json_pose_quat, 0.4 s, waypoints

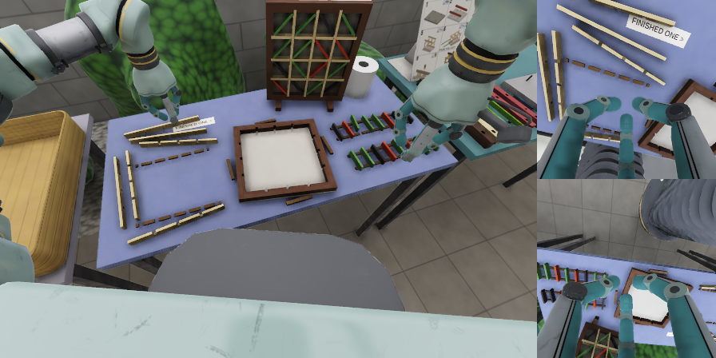R 387 -234 279, 0 0 -100, 0 100 0, 20, tips 0 -18 147, 16 9 146, -16 9 146. L 562 306 162, -1 0 -100, 94 -35 -1, 17, tips 0 17 146, 14 -8 146, -14 -8 146. Base. Camera 96 5 599, 54 4 -84, 7 -100 0
{"right": {"position": [0.387, -0.234, 0.279], "rotation": [0.001, 0.000, -1.000, 0.000], "gripper": 0.020, "thumb": [0.000, -0.018, 0.147], "index": [0.016, 0.009, 0.146], "middle": [-0.016, 0.009, 0.146]}, "left": {"position": [0.562, 0.306, 0.162], "rotation": [0.003, -0.823, -0.568, 0.002], "gripper": 0.017, "thumb": [0.000, 0.017, 0.146], "index": [0.014, -0.008, 0.146], "middle": [-0.014, -0.008, 0.146]}, "base": [0.000, 0.000, 0.000]}

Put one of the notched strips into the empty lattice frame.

{"right": {"thumb": [0.000, -0.018, 0.146]}, "left": {"position": [0.591, 0.358, 0.048], "rotation": [0.001, -0.656, -0.755, 0.001], "gripper": 0.020, "thumb": [0.000, 0.018, 0.146], "index": [0.016, -0.009, 0.146], "middle": [-0.016, -0.009, 0.146]}}
